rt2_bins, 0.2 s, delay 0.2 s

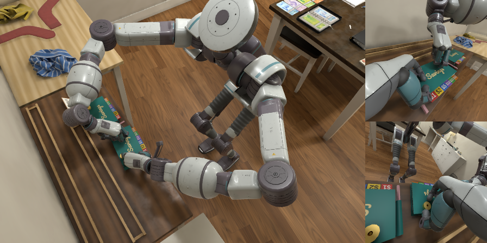R 712 -97 28, 1 0 -100, -78 63 -1, 18, tips 24 31 133, 25 85 135, 9 55 93. L 666 30 23, -35 -53 -77, -83 55 0, 4, tips 25 -41 132, 26 -77 134, 9 -54 91. Camera 874 633 1218, -34 -43 -83, -80 60 1

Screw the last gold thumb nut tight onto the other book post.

0 127 127 128 129 128 215 216 128 128 128 128 128 128 128 128 128 128 128 128 128 128 128 239 128 128 128 128 128 128 128 128 128
